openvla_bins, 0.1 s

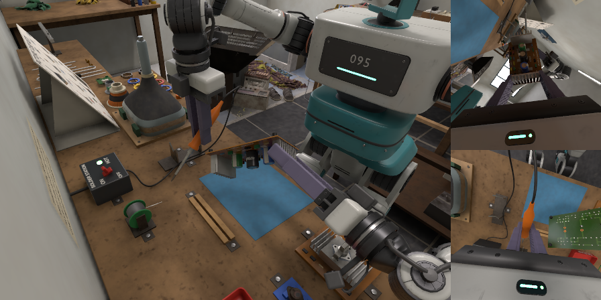R -54 -33 627, 4 75 66, 68 46 -57, 19. L 112 14 507, -54 -60 59, -58 -25 -78, 69. Base. Camera 517, 0 -78 -63

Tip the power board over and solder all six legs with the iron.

121 138 127 129 130 129 0 128 128 128 128 128 128 118 128 128 128
